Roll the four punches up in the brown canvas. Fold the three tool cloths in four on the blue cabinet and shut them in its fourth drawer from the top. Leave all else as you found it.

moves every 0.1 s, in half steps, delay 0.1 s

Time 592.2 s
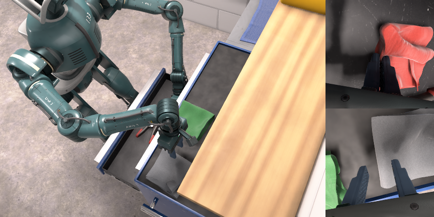C559 R483746353504599486450490414038e406707360 L482852443500588452454457422004e481746518

L502504503
hold
hold
L501498502498500501512
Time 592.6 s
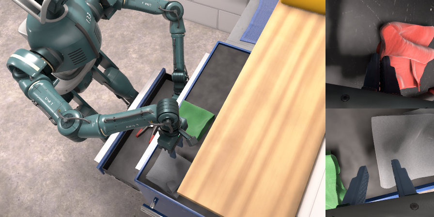C559 R483746353504599486450490414038e406707360 L482852443500587452455457422004e481746517

L502496503
L502496503
hold
hold
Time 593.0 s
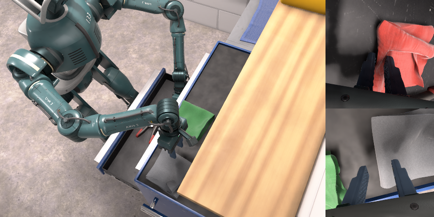C559 R483746353504599486450490414038e406707360 L483852444499587451455456422015e482745518

hold
hold
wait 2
L501498502500500500503
L502498503500500500505
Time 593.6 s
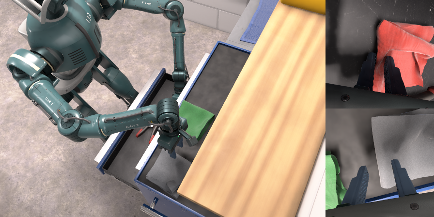C559 R483746353504599486450490414038e406707360 L483852444499587451455456422019e482745518

L505496509
L506492510
L508488514503500498500
L507488517505500497503
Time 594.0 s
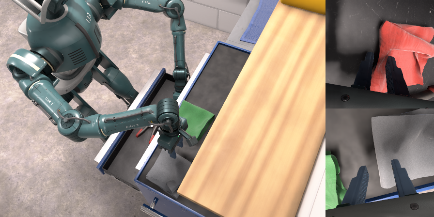C559 R483746353504599486450490414038e406707360 L484850446500588452454457422021e483743520

L509484520505500497500
L507482519507500496500
L501480518512500493500
L495476515516500491500
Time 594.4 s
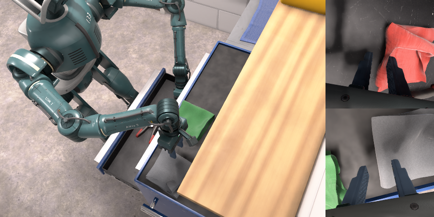C559 R483746353504599486450490414038e406707360 L485846450503590457453464420024e483740525

L493470511519500489500
L488466512521500488500
L489468509517498490500
L491478508512498493500
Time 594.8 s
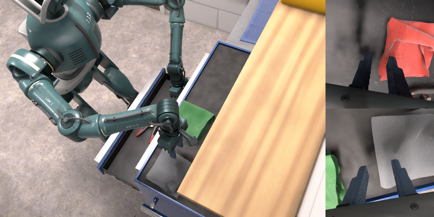C559 R483746353504599486450490414038e406707360 L483838453512595471451481415024e484737526

L495488503507500496500e506488490
Le504492491
hold
hold
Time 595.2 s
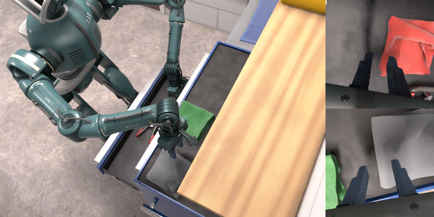C559 R483746353504599486450490414038e406707360 L483837453513596473451483415024e485736525

L495502487499500498500
L489504474498500492495
L483508463497498488500
L481510456498498485496
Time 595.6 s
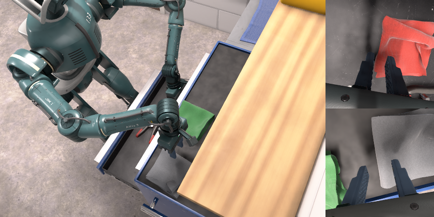C559 R483746353504599486450490414038e406707360 L480838448518594472450485415019e484740521

L483510454497498483500
L486510457494498482497
L490512462494498482500
L492514466496498486500e486526464
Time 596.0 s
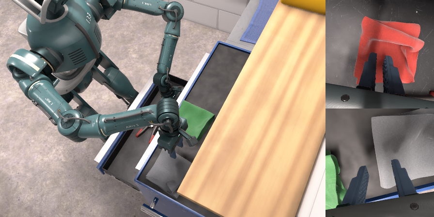C559 R483746353504599486450490414038e406707360 L477841439531590470450488414012e480748514

L492516470497498488500e487522466
L494516474498500489500
L497518479498500489500
L500518479497500490497
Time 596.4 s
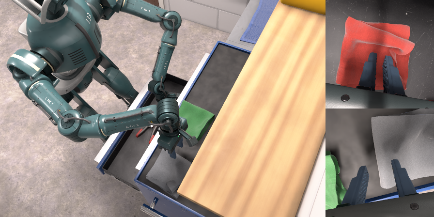C559 R483746353504599486450490414038e406707360 L476844433539587469450491414012e477753507

L500516484498500492500
L504514486
L505514488
L506514490
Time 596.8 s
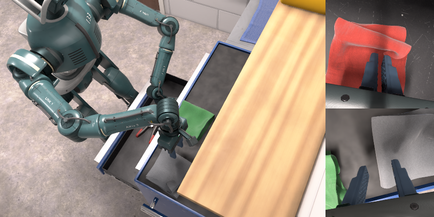C559 R483746353504599486450490414038e406707360 L477848429542585468450492414008e475756504

L506510490
L507506489
L506502487
L506502487
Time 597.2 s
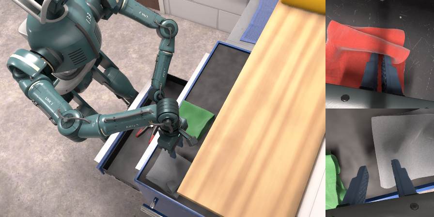C559 R483746353504599486450490414038e406707360 L478850427542585468450492414008e474757501

L508500486
L507500484
L509500483e498496480
L509500483
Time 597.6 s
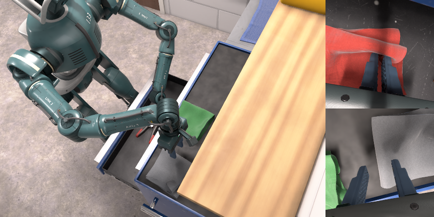C559 R483746353504599486450490414038e406707360 L480850424542585468450492414008e473756498

L507500484
L505500485
L507500484
L507500484
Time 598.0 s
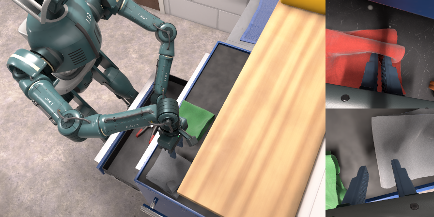C559 R483746353504599486450490414038e406707360 L481850420542585468449492414008e472756495

L507498484
L507498484
L506500487
L502500492
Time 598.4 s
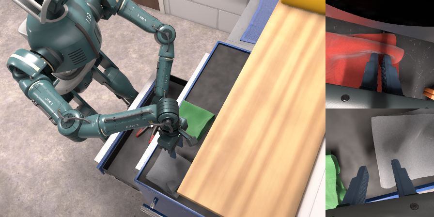C559 R483746353504599486450490414038e406707360 L483850417542585468450492414008e471756493

L501500497
hold
hold
L498496501499498498500
L497490502501498497505
